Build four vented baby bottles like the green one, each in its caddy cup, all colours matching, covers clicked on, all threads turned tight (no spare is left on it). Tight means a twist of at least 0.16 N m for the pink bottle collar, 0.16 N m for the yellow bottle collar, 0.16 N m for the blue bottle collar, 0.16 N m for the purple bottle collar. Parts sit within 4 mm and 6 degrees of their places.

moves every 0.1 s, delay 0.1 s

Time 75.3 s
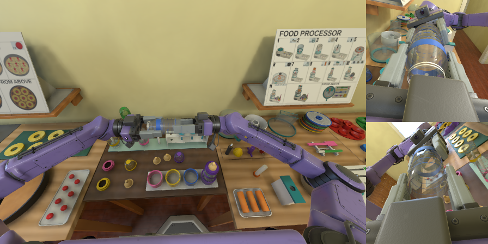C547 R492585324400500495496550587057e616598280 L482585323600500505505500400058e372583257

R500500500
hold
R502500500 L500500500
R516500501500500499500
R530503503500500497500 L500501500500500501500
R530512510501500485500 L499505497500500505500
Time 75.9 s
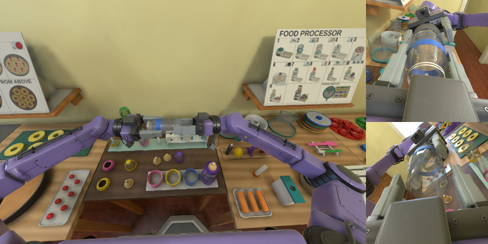C547 R493585324400500495496550587076e617598279 L482585324600500505505500400058e372583257

R519522517501499473500 L500511493499500512500
R505529523502499463500e492462526 L508521487499500522500
R498532525502500460500e482465533 L517529484498500531500
R494533526502501459500e474466537 L527533478498501537500
R493532526502502458500e466464540 L533533478498502538500
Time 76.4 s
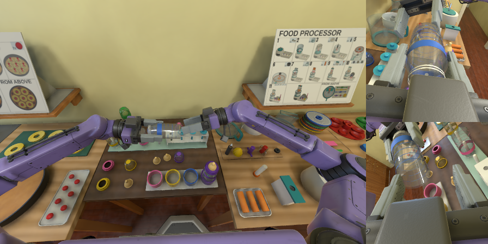C547 R502594331407536494512546588076e618586283 L483591321597522506506500400059e371579257

R492531528502503458500e457463543 L538534474498504538500
R489530530503505459460 L541535471497506538500
R491532528504504458460 L534535477498503539500e546461561
R497528526504503459500 L527533480498501539500e555456557
R499527524503502459500 L525531480499500539500e566453553
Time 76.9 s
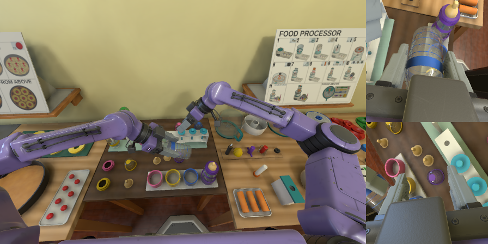C547 R499608342445583495536529589046e600571299 L496606311570572503505499400057e381566275

R500526523503501460500 L525530480498500538500
R499526519502500467500 L524529480499500538500
R499523514502500476500 L523529481499500537500
R499516507501500487500 L519527484499500530500e583474518
R500508502 L515524488499500521500e561490511
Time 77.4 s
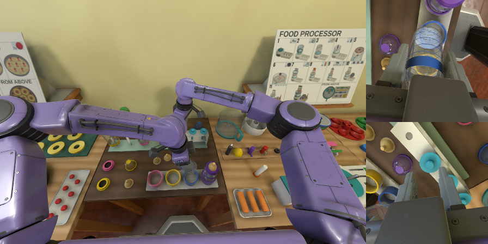C547 R499619351495600499546503589036e574560308 L507620303519598501505500400057e416546295

L508516492500500511500
hold
hold
hold
hold
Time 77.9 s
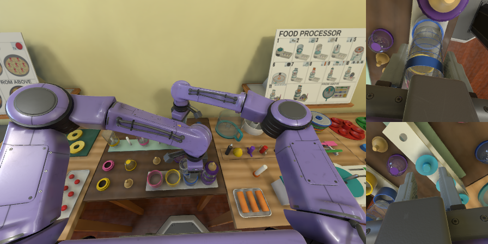C547 R499621352500600500546500589036e570560308 L510626300500600501505501400057e432543298

hold
hold
L503492500499500506500
L507485500499500512500
L512485500498500519500
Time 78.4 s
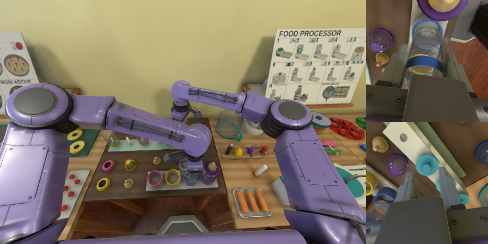C547 R499621352500600500546500589036e570560308 L510626300499600500505500400057e432542297

L514491499499500520500
L510497499499500515500
L505499500
L500500500500500502500
hold
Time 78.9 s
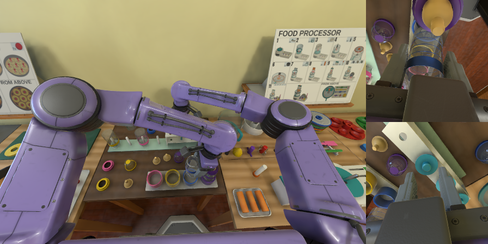C547 R499621352500600500545500589036e569560308 L514622300476597498505500400057e449537294

hold
L500509500500500499500e498507504
L499518501501500499500e497512507
L498524501
L498523501
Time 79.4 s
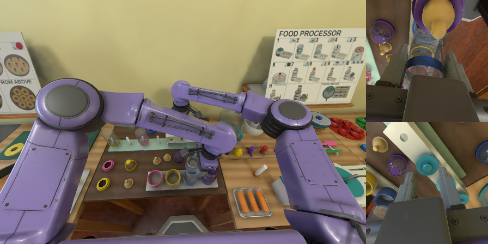C547 R499621352500600500545500589036e570560308 L514625300476597499505500400057e450539296

L499521500500500499500
R500501499 L500519499
R501509499e500508502 L501513500
R500518499 L501506500500500500518
R500524500
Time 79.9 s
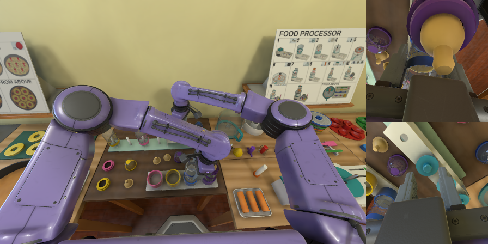C547 R499622352500600500545500589036e570561308 L514633300477597499505500400057e451544298

R501523501
R501516501 L500501500
R500508500500500500476
hold
hold
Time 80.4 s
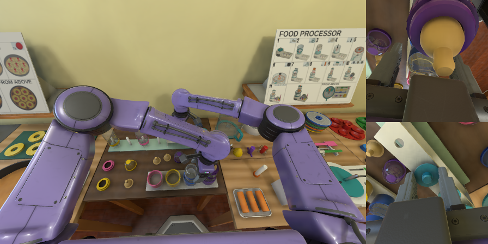C547 R499630352500600500546500589031e570565309 L514634300478597499505500400075e451544298

hold
L500498500
R501499500500500500496 L500483500
R500497500 L498466501e491484493
R500483500 L487453510500500498500e473478492
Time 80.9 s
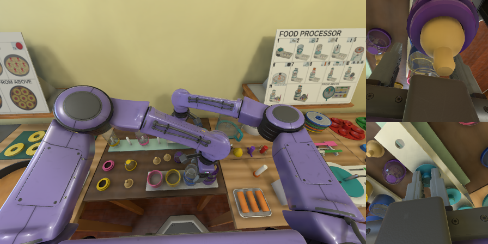C547 R499630352500600500545500589015e570565309 L514633300477597499505500400075e451543297

R499466499 L473454520500500495500e455482494
R499445500e499474496 L457473534501500492500e438495499
R499433499e497468493 L447498542501500490500e431513503
R500425497e496464491 L441520546500500490500e429527503
R501424491e497462488 L442531546500500490460e433534500
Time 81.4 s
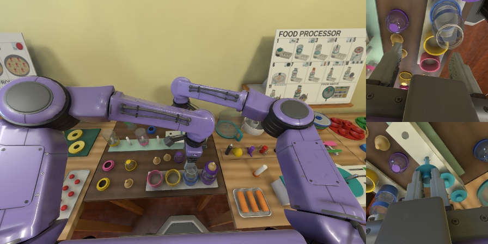C547 R499611352500600500546500589015e570554307 L500619312487599500505501400075e425541296

R505429476e506462485 L447540543500500491500e442539498
R509438459e517462482 L454547536501500492500e454541497
R513454441e529466479 L468549525501500494500e471536499
R515469431e534471477 L482544514e486528502
R517481425e536477476 L494529505
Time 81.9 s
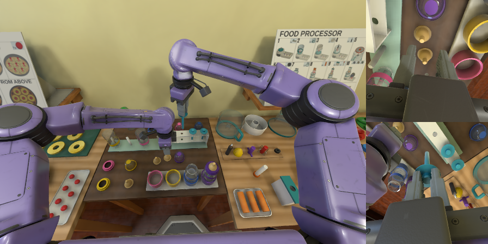C547 R501585340500600501546499589015e576541301 L481635327499600499505500400035e408555295

R517488423e534481476
R517500424e532487478 L501503500
R515515429e528494483
R511539446e521508495
R507559466e513520507
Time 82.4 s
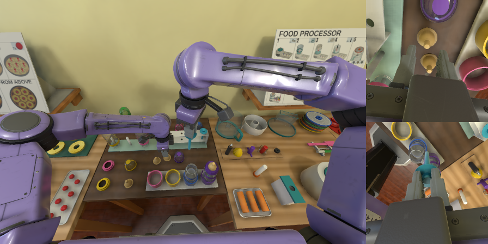C547 R508582309500600501545499589015e590534291 L479643329500600500505500400035e407559296

R504574484e505532517
R502576494e501534519
R501565498500500500500e499531517
R500549498e498525513
R500528499e499515507
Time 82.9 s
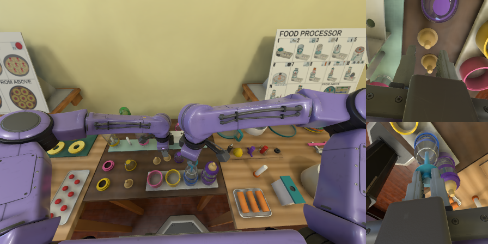C547 R510612300501600499546500589015e593547297 L479643328500600500505500400035e407559295

R500513499
R500503500
hold
hold
R500507500
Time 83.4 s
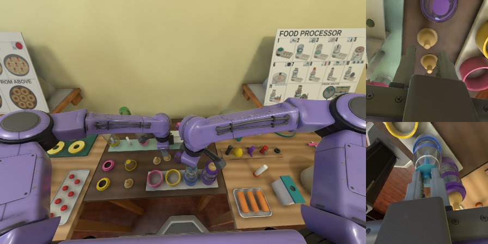C547 R510617300500600500546500589015e593549298 L479643329500600500505500400035e407559296

R501514501
R501518500
R501515500500500501500
R500509500
R500504500500500501517 L500501500
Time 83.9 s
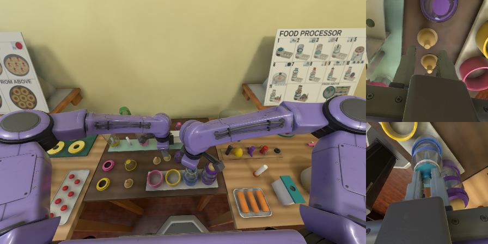C547 R510623300500600500546500589015e592551299 L479643329500600500505500400035e407559296

R500500500500500500500 L500510500
L500521500
L500527500
L501526500
L500517500
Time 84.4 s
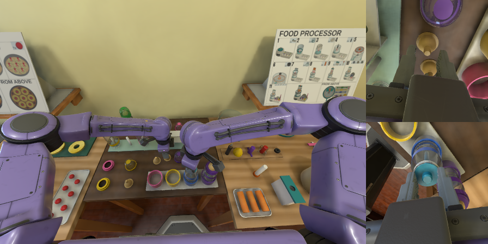C547 R510623300500600500546500589032e593551299 L479649329500600500505500400035e408561297

R500498499500498500500 L500509499500500500473
R500488499500488500500e501502500
R501477500500474500500e505501498 Le498503500
R506472503500455500500e511506497 L500500500
R513473505500440500500e517512495
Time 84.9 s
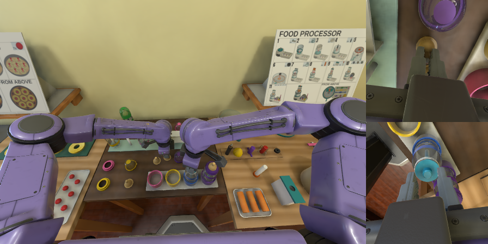C547 R511617300500600500521500598032e594552299 L479653329500600500505500400010e409564298

R521478507500431500500e523520493 L500500500500500500497
R527482509500428500538e526524491 L501497500
R531485511500428499500e528525489 L501484500
R532486512501428499500e525524488 L502467499
R532486511501427499500e523523487 L507449494
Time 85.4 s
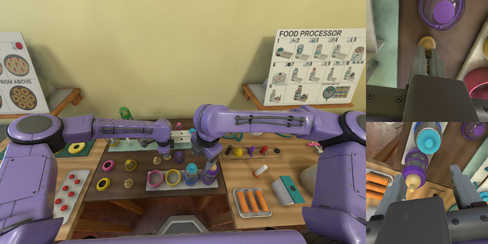C547 R520609303499600500433500574070e603559296 L479650329500600500505500400008e408564297

R532486510500427500500e521522486 L514437486
R532486510500427499500e520521486 L525436476
R533487511500428499500e518521486 L535440467
R533487511501428500500 L543450460
R532487511500430500500 L548456456
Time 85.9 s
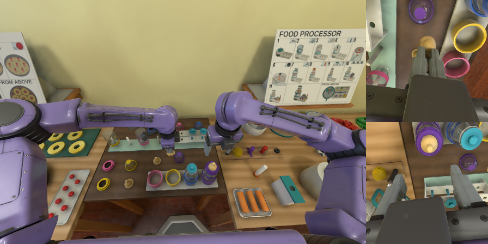C547 R534604308500600500403500475070e613570290 L488625321500600501505501400008e410550294

R527488510500439500500 L550461453e537470498
R520491507500453499500e509504491 L549465454
R512495504500472499500e505499494 L539478462e526484499
R505497502500487499500 L528491473e525489499
L514500486e514497499
